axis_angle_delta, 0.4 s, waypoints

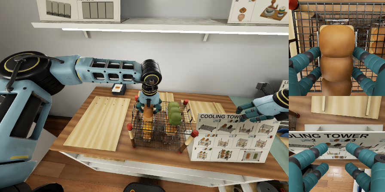R 424 -411 1162, 24 2 -97, 9 -100 0, 26, tips 18 -21 131, 19 21 131, -19 21 131, -19 -22 131. L 441 17 1138, 14 0 -99, -1 -100 0, 45, tips 18 30 131, 19 -31 131, -19 -31 131, -19 30 131. Base. Head 6 44. Camera 135 7 1519, 71 8 -70, 10 -99 0

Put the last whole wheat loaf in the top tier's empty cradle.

right position: 0.0 0.0 0.0; thumb: 0.0 0.0 0.0; index: 0.0 0.0 0.0; middle: 0.0 0.0 0.0; ring: 0.0 0.0 0.0
left position: 0.0 0.0 -1.0; rotation: -0.66 -0.43 -0.62 0.1; gripper: 4.1; thumb: 0.0 -0.1 0.0; index: 0.0 0.3 0.0; middle: 0.0 0.3 0.0; ring: 0.0 -0.4 -0.1
base: 0.0 0.0 0.0
head: -0.1 0.0
